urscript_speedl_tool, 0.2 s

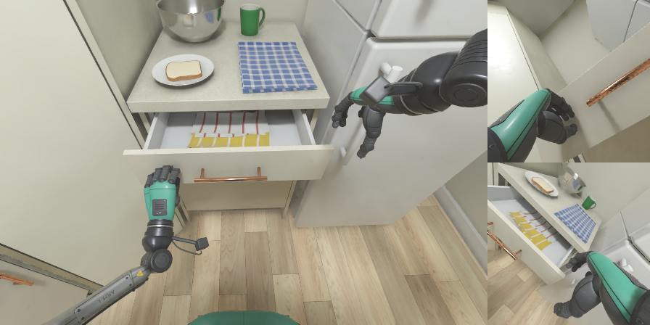R 217 315 327, 0 100 0, -22 0 98, 73, tips 15 3 124, 24 90 125, 6 91 125, -10 40 66, -21 39 60. L -190 508 364, -3 40 91, 2 92 -40, 12, tips 15 -33 125, 21 -60 125, 4 -61 126, -12 -61 121, -28 -63 110. Base. Head 0 44. Camera 497, 0 77 63, 100 0 0

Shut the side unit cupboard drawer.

speedl(in_tool([0.000, 0.000, 0.000, 0.00, 0.00, 0.00]), a=5) # right
rq_move(62) # right
set_thumb([0.000, 0.000, 0.000]) # right
set_index([0.000, 0.000, 0.000]) # right
set_middle([0.000, 0.000, 0.000]) # right
set_ring([0.000, 0.000, 0.000]) # right
set_little([0.000, 0.000, 0.000]) # right
speedl(in_tool([0.002, -0.036, 0.079, 0.00, 0.00, 0.00]), a=5) # left
rq_move(211) # left
set_thumb([0.000, 0.000, 0.000]) # left
set_index([-0.003, -0.006, 0.001]) # left
set_middle([0.000, 0.000, 0.000]) # left
set_ring([0.000, 0.000, 0.000]) # left
set_little([0.000, 0.000, 0.000]) # left
set_base([0.000, 0.000, 0.00])
set_head([0.00, 0.00])
